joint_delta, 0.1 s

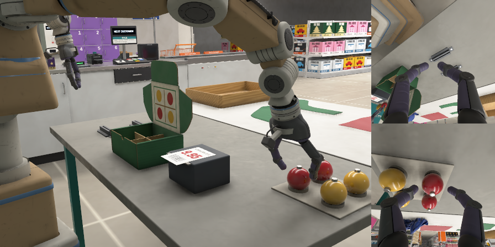R joints 93 59 -122 70 -42 5 19, 486 -536 57, 35 -2 -94, 6 100 0, 62, tips 0 -40 146, 0 39 146. L joints 120 51 -113 128 -71 8 36, 350 280 201, 14 -11 -98, 65 76 0, 18, tips 0 17 146, 0 -17 147. Torso joints 527. Base. Camera -194 -915 358, 65 72 -24, 74 -67 -3

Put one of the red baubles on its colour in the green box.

R488494501488511502499499t500500500i500500500 L500500500501500500500499t500500500i500500500 B500500500
